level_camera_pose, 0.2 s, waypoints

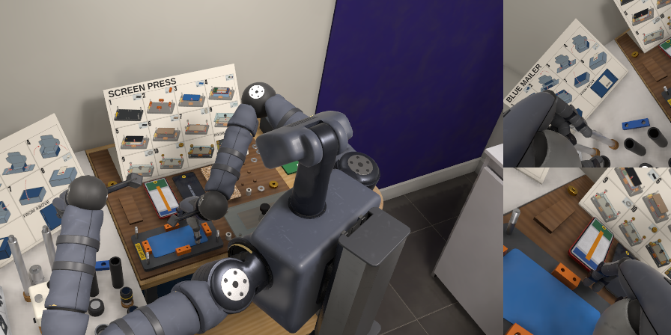R -80 1262 1083, 0 100 3, -49 -2 87, 80, tips 15 -1 124, 24 94 125, 7 94 125, -10 42 58, -22 40 52. L -286 990 845, 1 100 0, 54 0 -84, 14, tips 15 -27 124, 15 -67 125, 6 -43 74, -10 -40 66, -21 -39 60. Base. Camera 1311, 5 68 73, 100 -7 0
R480816521500600503451498587080t500500500i500500500m500500500r500500500l500500500 L428748461501600500554500416014t500500500i500500500m500500500r500500500l500500500 B500500500

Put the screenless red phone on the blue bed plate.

R476814527501600503432498574079t500501500m500501500r500499506l500499503 Ll501500500
